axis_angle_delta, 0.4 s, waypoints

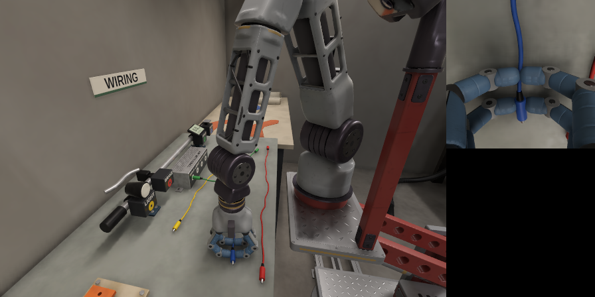R 530 246 -4, -1 -1 -100, -99 -14 1, 0, tips 18 -8 130, 18 7 130, -18 11 129, -18 -12 129. Base. Camera 452 629 469, 22 -88 -42, -97 -22 -3

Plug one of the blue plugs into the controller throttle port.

position: 0.0 0.0 0.7; rotation: 0.89 0.38 0.25 0.2; thumb: 0.0 2.2 -1.8; index: 0.0 -3.2 -2.9; middle: 0.0 -3.2 -2.6; ring: 0.0 3.2 -2.7
base: 0.0 0.0 0.0
